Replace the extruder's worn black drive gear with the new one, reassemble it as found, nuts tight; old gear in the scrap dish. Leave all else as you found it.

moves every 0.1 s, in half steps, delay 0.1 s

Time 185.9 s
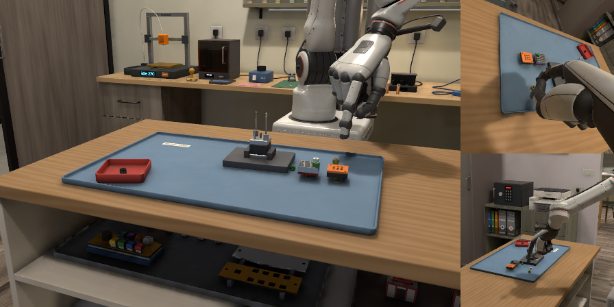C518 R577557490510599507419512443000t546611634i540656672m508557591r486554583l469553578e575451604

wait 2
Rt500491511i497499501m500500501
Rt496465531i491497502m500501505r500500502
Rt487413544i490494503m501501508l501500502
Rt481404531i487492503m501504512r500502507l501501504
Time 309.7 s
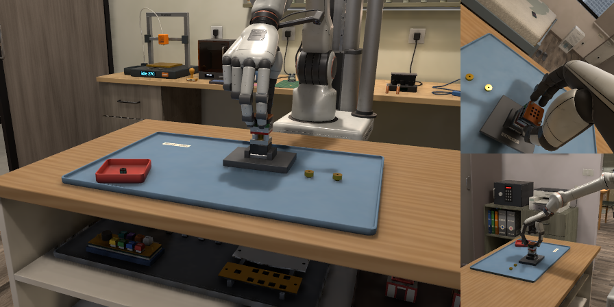C518 R515550475499600497466497406053t521529677i534603678m509603678r486558592l470556584e564453599

R500496502l500499501
R500486502r500500501
R500474502
R500462502
R500458502
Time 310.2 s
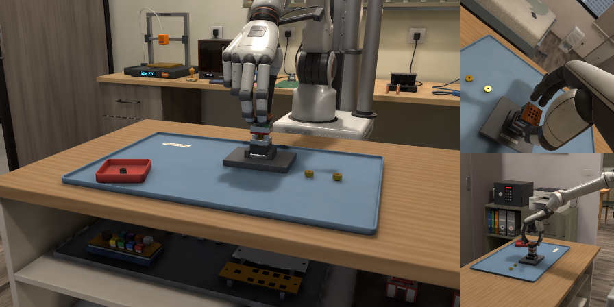C518 R515547475499600497466497406053t521529677i534603678m509603678r486557594l469555585e564452599

R500462502
R500476502
R500488502
hold
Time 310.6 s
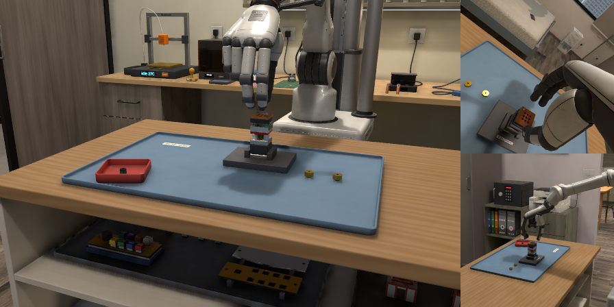C518 R515540475499600497466497406053t521529677i534603678m509603678r486557594l469555585e565452601

hold
hold
Rt500497501i499505501m500497499
Rt500485502i497518503m498479486
Rt500470502i494528502m498466463
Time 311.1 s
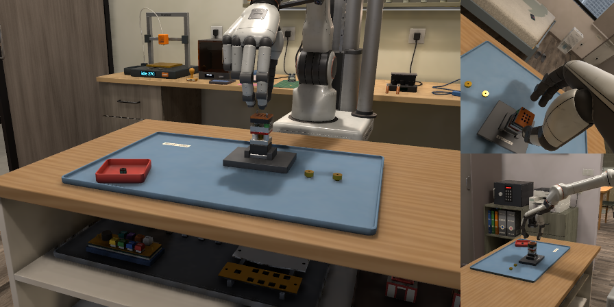C518 R516540475499600497466497406056t521527677i533607679m509601676r486557594l469555585e565452601

Rt501467499i493535497m500465443
Rt501472496i492526495m501482448
Ri493515496m501495474
Rt500492498m501498491
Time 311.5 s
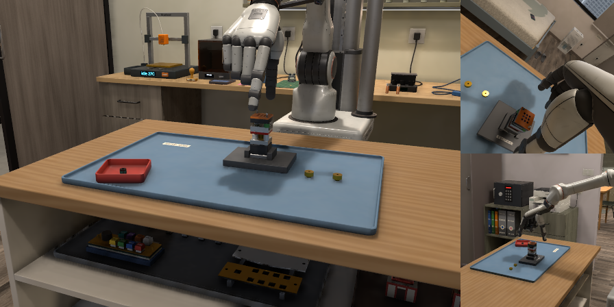C518 R516540475499600497466497406089t522492677i525644678m508562618r486557594l469555585e565452601

Rm501500495
R500498500t500506502i500498501
R504490498t500513501i500493502m500501497
R511478493t500515501i500489502
